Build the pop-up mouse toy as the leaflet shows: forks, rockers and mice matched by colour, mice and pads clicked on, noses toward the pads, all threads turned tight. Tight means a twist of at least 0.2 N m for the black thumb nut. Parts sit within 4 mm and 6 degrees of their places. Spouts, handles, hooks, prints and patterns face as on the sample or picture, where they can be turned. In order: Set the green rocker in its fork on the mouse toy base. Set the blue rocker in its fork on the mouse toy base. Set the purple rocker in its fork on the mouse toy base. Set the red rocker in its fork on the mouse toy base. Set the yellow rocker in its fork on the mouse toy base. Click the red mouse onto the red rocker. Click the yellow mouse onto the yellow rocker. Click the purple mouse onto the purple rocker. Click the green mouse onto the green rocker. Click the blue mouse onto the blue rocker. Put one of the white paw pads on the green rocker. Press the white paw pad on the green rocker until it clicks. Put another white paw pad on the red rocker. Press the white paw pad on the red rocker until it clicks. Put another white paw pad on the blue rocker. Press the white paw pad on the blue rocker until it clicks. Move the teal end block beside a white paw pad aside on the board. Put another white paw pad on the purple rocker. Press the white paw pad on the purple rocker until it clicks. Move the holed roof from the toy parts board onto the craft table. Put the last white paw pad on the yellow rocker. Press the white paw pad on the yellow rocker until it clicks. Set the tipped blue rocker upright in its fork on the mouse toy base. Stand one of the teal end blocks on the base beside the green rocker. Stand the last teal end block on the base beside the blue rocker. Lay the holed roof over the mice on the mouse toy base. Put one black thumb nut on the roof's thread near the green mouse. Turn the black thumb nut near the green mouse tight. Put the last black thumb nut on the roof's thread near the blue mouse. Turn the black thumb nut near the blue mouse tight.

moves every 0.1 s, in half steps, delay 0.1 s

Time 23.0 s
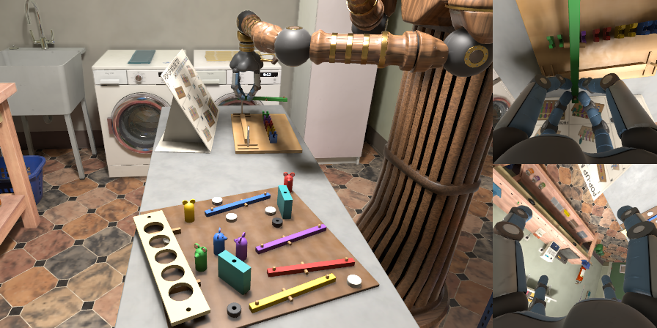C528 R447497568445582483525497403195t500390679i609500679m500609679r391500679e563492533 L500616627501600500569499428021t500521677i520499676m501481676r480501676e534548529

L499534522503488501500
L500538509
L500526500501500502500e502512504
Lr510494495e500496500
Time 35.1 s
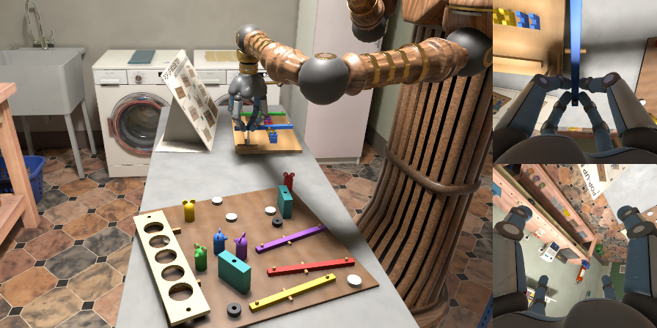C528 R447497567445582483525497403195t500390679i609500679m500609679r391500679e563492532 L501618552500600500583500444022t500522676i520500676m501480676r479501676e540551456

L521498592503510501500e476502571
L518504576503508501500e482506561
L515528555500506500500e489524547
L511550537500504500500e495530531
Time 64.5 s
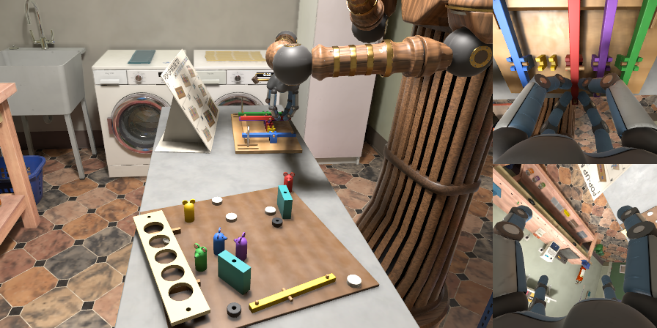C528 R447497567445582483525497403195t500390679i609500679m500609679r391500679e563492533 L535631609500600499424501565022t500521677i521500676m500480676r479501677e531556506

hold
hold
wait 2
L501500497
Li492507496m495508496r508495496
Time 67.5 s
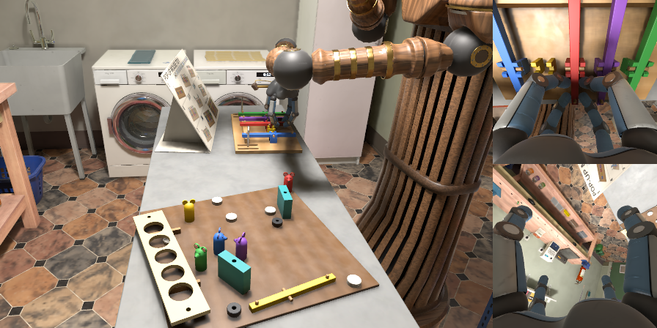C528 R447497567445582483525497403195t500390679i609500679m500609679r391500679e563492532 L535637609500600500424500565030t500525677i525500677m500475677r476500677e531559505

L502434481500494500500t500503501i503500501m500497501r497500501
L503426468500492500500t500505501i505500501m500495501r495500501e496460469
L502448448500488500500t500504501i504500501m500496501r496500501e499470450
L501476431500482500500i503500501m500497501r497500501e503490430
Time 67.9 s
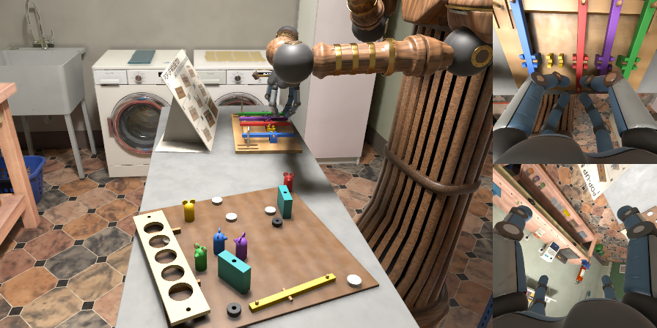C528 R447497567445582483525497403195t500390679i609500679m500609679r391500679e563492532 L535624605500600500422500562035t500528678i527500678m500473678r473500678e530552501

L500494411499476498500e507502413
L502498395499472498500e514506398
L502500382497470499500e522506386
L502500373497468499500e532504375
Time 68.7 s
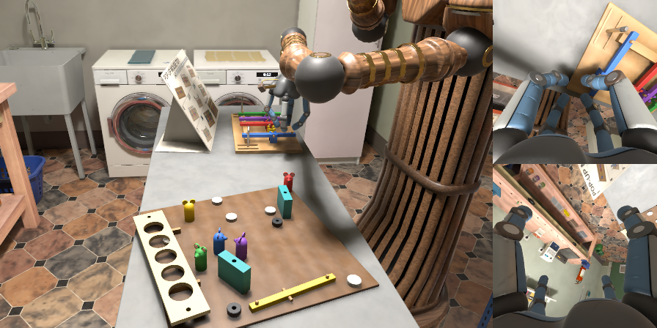C528 R447497567445582483525497403195t500390679i609500679m500609679r391500679e563492533 L535621558500600501403499524040t500530679i530500679m500470679r470500679e541551454

L501498371497466499500e578502384
L502500373497464499500e584498392
L500500374497466499500e591498398
L500500372497466499500e597500406
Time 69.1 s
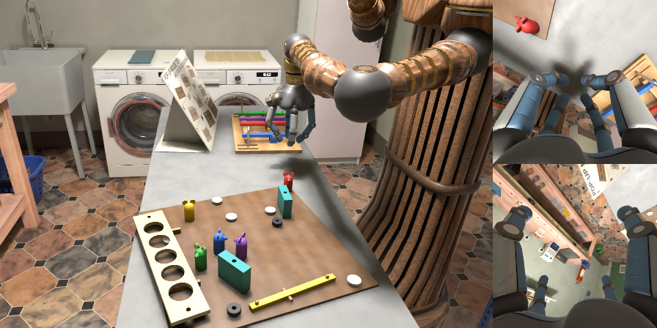C528 R447496567445582483525497403195t500390679i609500679m500609679r391500679e563492532 L535621528500600501400500497040t500530679i530500679m500470679r470500679e559552427

L500498372497466499500e604500411
L500498374498466501500e608500420
L500498374498466501500e609498431
L500498374497466499500e605496442
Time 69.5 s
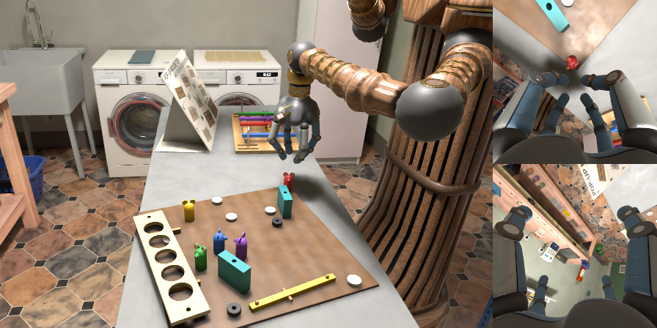C528 R447496567445582483525497403195t500390679i609500679m500609679r391500679e563492533 L535621503500600501403500474040t500530679i530500679m500470679r470500679e582552407

L500498374497466499500e601496452
L501500376497466499500e597500461
L500498374498466501500e592498470
L500498374498466501500e589494474
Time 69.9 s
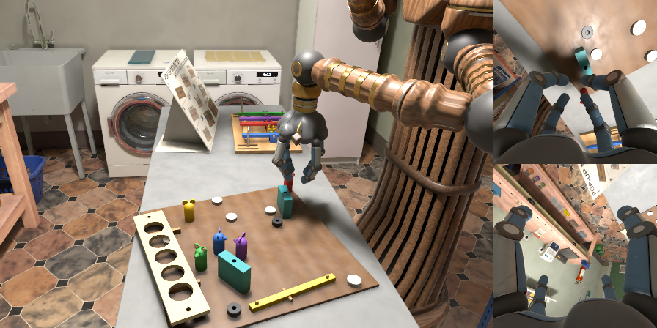C528 R447496567445582483525497403195t500390679i609500679m500609679r391500679e562492533 L534621471500600501415500447040t500530679i530500679m500470679r470500679e606552395

L500498374500466500500e579494480
L501498376499466498500
L501496376497466499500
L501496376496466502500e548496495
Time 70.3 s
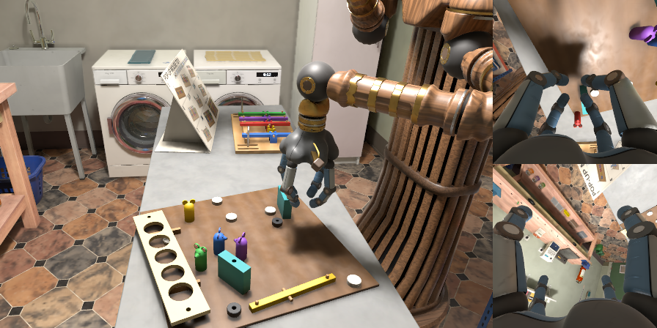C528 R447497567445582483525497403195t500390679i609500679m500609679r391500679e562493533 L534621442500600501432501427040t500530679i530500679m500470679r470500679e625551391

L500498378498468501500e540496497
L501498385498470501500e532498498
L502500400498474501500e522500499
L501504418497478499500
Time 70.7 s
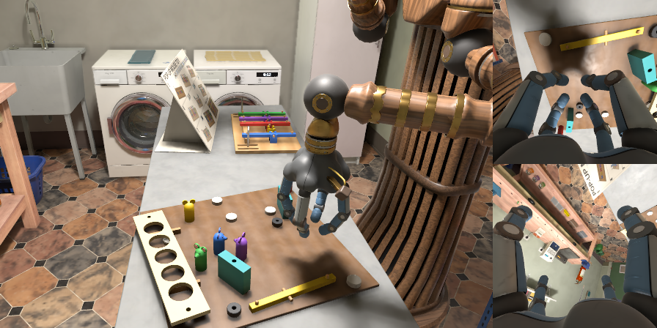C528 R447496567445582483526497403195t500390679i609500679m500609679r391500679e562492533 L534621414500600501452501412040t500530679i530500679m500470679r470500679e636550390

L500524438496482500500
L498546454496486502500
L499554474498492501500
L501546488498496501500
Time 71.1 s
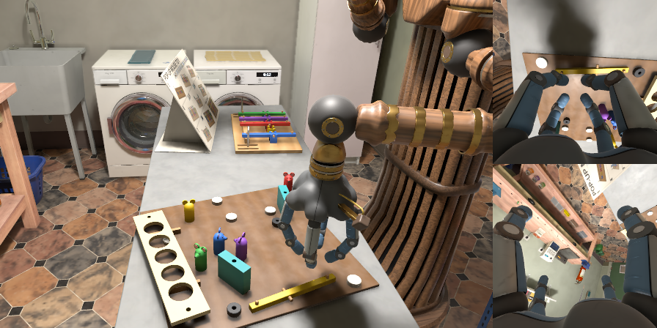C528 R447497567445582483525497403195t500390679i609500679m500609679r391500679e562492533 L534627399500600501466501406040t500530679i530500679m500470679r470500679e638554390

L502528499
hold
hold
hold
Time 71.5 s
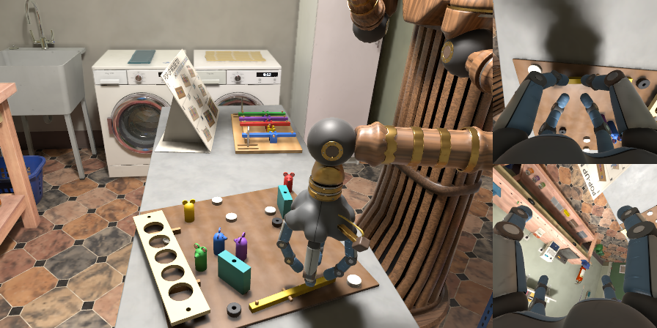C528 R447497567445582483525497403195t500390679i609500679m500609679r391500679e562492533 L534634396500600500467500405040t500530679i530500679m500470679r470500679e639558390

hold
hold
hold
L503496505
hold
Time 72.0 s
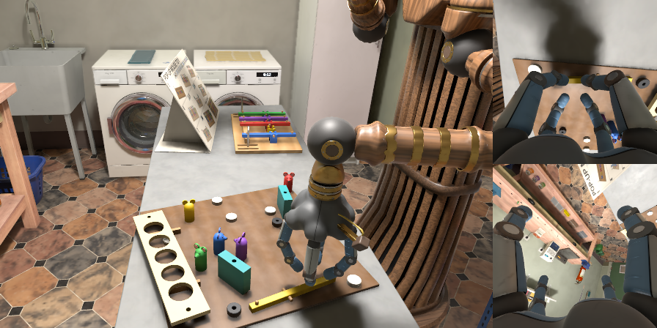C528 R447497567445582483525497403195t500390679i609500679m500609679r391500679e562492533 L534634397500600500467500405040t500530679i530500679m500470679r470500679e639558390

hold
hold
L501506502e489500501
L502518504e494504501
L502534504
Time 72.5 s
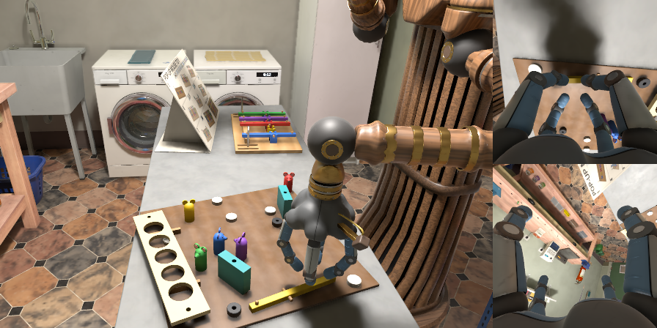C528 R447497567445582483525497403195t500390679i609500679m500609679r391500679e562492533 L534634397500600500467500405040t500530679i530500679m500470679r470500679e639557390

L501542502t500498500i498500500m500502500r502500500
L501536502t500495500i496500500m500505500r505500500
L502522504
L502508504t500496500i496500500m500504500
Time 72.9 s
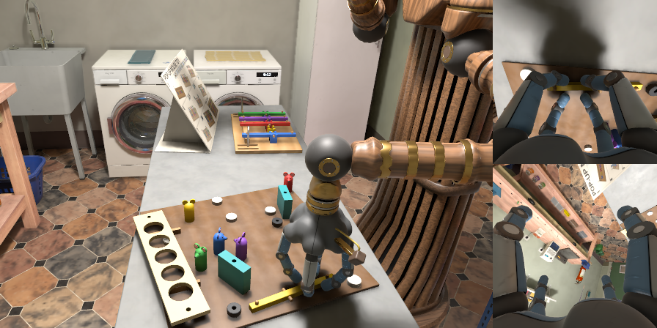C528 R447497567445582483525497403195t500390679i609500679m500609679r391500679e562492533 L534643397500600500467500405037t500528679i529500679m500472679r472500679e638562391

Lt500497499i495500498m500504498r504500498
L503498501t500494497i490500496m500509496r509500496
Lt500491495i486500493m500514493r515500493
L501498502
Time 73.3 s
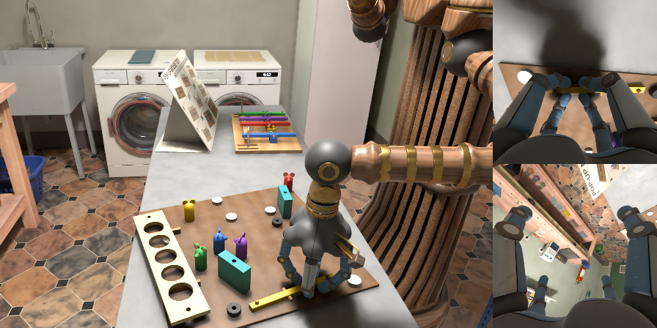C528 R447497567445582483525497403195t500390679i609500679m500609679r391500679e562492533 L534644397500600500467500405028t500524678i524500678m500476678r476500678e638563391

Lr511500495
Lt500493497r509501495
Li490498495
Lr509502495
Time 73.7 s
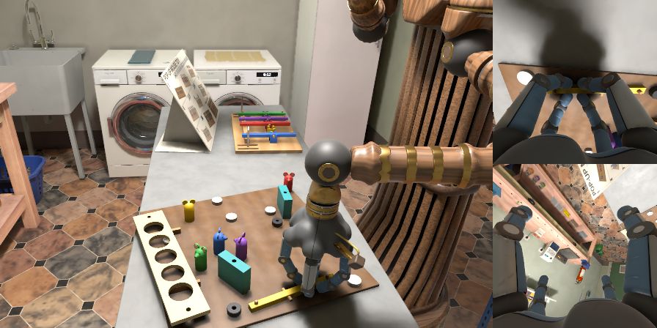C528 R447497567445582483525497403195t500390679i609500679m500609679r391500679e562492533 L534644397500600500467500405022t500522677i521501676m499480676r480499676e638563391

Lm502509496r509503496
L502484504
L502462504500498500500
L501434511500496500500e496466495
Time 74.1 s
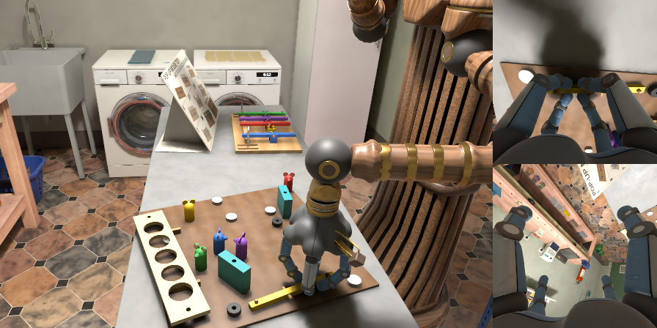C528 R447497567445582483525497403195t500390679i609500679m500609679r391500679e562492533 L534643397500600500467500405022t500522677i521501676m499480677r480499677e638562391

L499408522500492500500e493452494
L497406541500484500500e485454496
L494430558500478500500i491497495m503509495r509504495
L492460577499470498500
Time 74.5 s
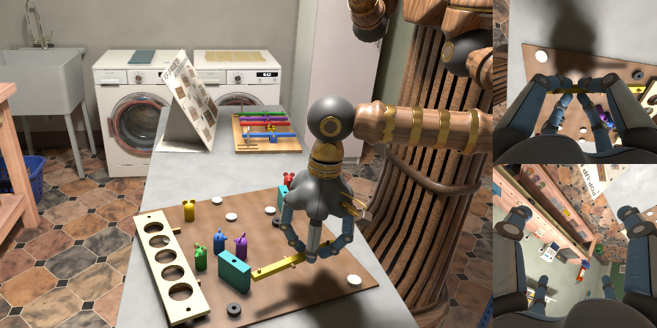C528 R447497567445582483525497403195t500390679i609500679m500609679r391500679e562492533 L534624403499600500477500403022t500522677i521501676m499480677r480499677e638553390

L489482594502462499500
L487494612502456499500e453508504
L485496624500452500500e437502507
L485496633500448500500e432510510
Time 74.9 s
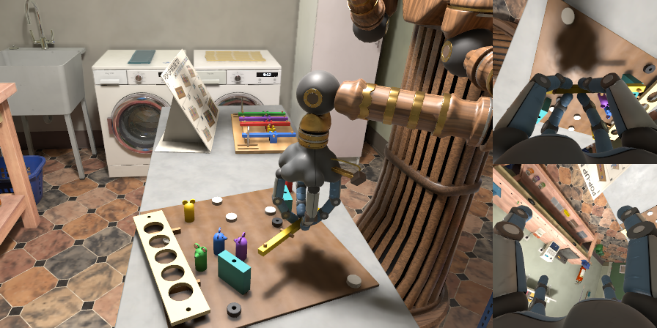C528 R447497567445582483525497403195t500390679i609500679m500609679r391500679e562492533 L531620425500600500507500400022t500522677i521501676m499480677r480500677e631552390

L486496635502446499500i491497496m504509496r509505495e423512514
L485496633502446499500e415514520
L485496633502446499500e412514524
L485496633503446501500e403510534
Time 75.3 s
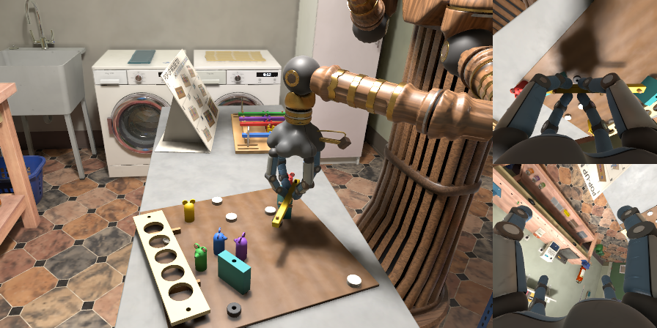C528 R447497567445582483525497403195t500390679i609500679m500609679r391500679e562492533 L528620451500600499542499409022t500522677i521501677m500480677r480500677e614553393

L485496633501448502500e400514541
L485496633501448502500e395512549
L485496633502446499500e394514556
L485496633502446499500e397510562
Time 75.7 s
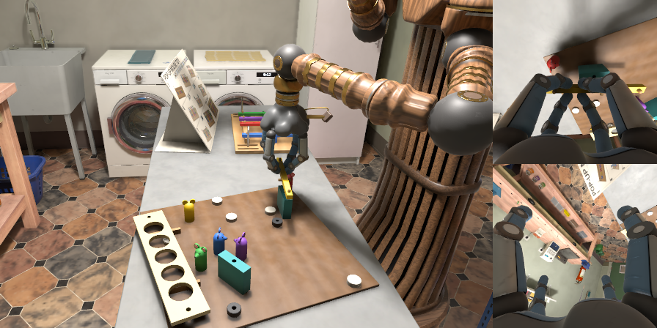C528 R447497567445582483525497403195t500390679i609500679m500609679r391500679e562492533 L524620484500600499578500437022t500522677i521501677m500480677r480500677e592555402

L485496633503446501500i490496495m504509495r509506495e399510572
L485496633501446502500e401510580
L487496632501446502500e406510586
L487496632503446501500e413510592
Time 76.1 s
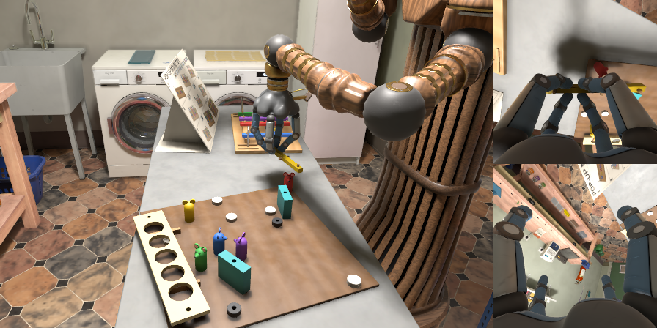C528 R447497567445582483525497403195t500390679i609500679m500609679r391500679e563492533 L520619513500600499597500474022t500522677i521501677m500480677r480500677e568556418

L485496633503446501500e418510598
L485496633501448502500e422508607
L485496633501448502500t500492496m505508496r509507495e430504610
L485496633503446501500e439506615
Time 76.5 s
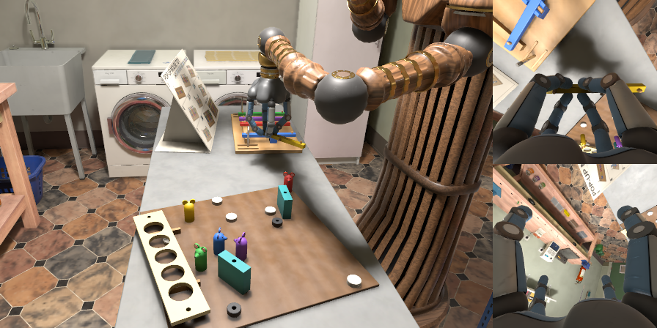C528 R447497567445582483525497403195t500390679i609500679m500609679r391500679e563492532 L517618539500600499599500510022t500522677i521501677m500480677r480500677e549557441

L487496632503446501500e447506618
L487496628501448502500e456502613
L485496620501452502500e465500609
L488498605501458502500e475502598
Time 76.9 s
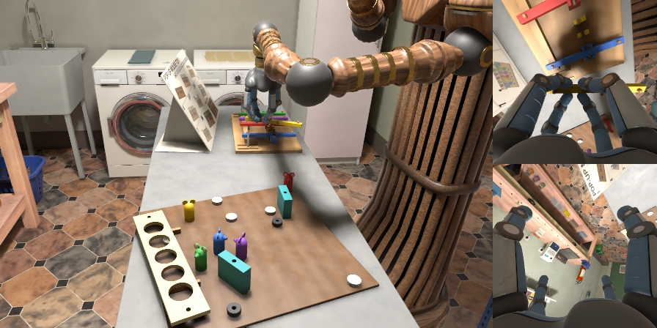C528 R447497567445582483525497403195t500390679i609500679m500609679r391500679e563492532 L513618571501600499585500553022t500522677i521501677m500480677r480500677e536557468

L491500588504464503500e484502578
L492516568504472503500
L493542547501478502500
L496558529501486502500
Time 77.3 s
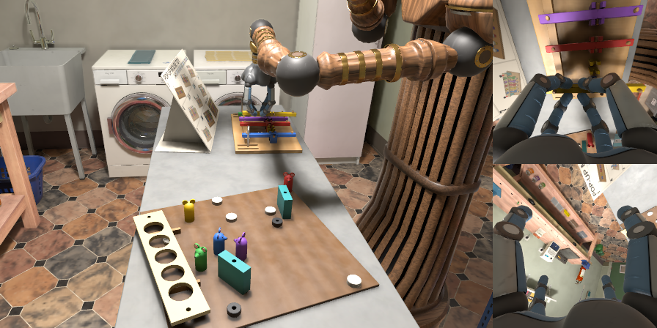C528 R447497567445582483525497403195t500390679i609500679m500609679r391500679e563492533 L511621590501600499569500573022t500522677i521501677m500480677r480500677e532558488

L497556512
L499540503503498501500e504520498
L501518497i490495495m506508496
hold
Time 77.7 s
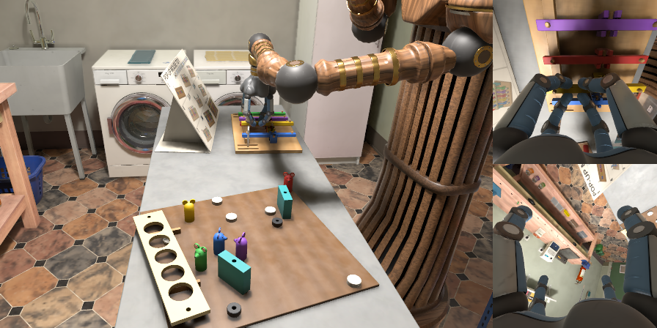C528 R447497567445582483525497403195t500390679i609500679m500609679r391500679e563492533 L510631593500600500565500576022t500522677i521501677m500480677r480500677e532564492

hold
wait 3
L502498499
L501498497
Lm507508496r508507496
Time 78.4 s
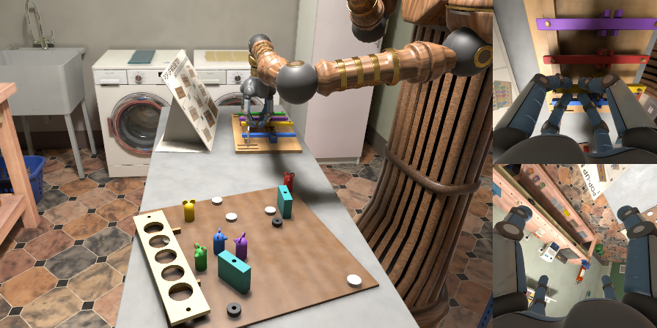C528 R447497567445582483525497403195t500390679i609500679m500609679r391500679e563492532 L510631593500600500565500576022t500522677i521501677m500480677r480500677e532564491

hold
hold
L500508500500496500500
L496518500500494500500
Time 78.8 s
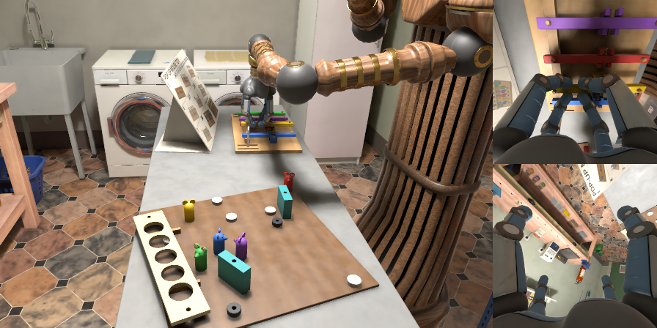C528 R447497567445582483525497403195t500390679i609500679m500609679r391500679e563492532 L510632592500600500565500576022t500522677i521501677m500480677r480500677e532564491

L497522499
L499522498
Li489495494m506508495
L500504500499498503500
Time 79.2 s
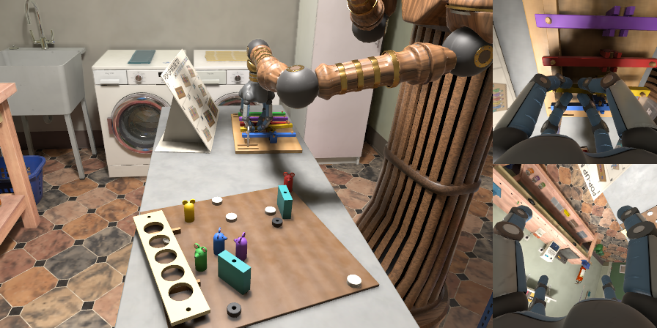C528 R447497567445582483525497403195t500390679i609500679m500609679r391500679e563492532 L510636592501600500563499578022t500521677i521501677m500480677r480500677e533567491

hold
hold
L499490498
L499478498
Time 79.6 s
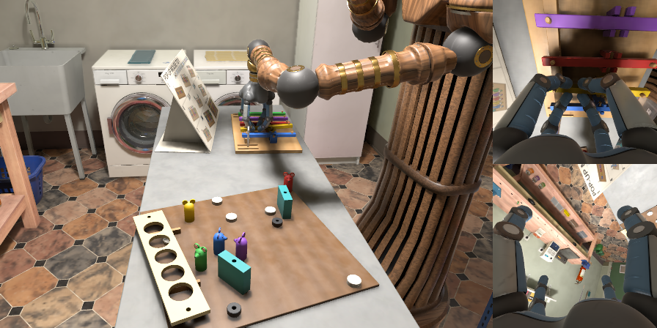C528 R447497567445582483525497403195t500390679i609500679m500609679r391500679e563492533 L510636592501600500563500578022t500521677i521501677m500480677r480500677e533567491

L500472500
L503472501
L503480501
Le499492498
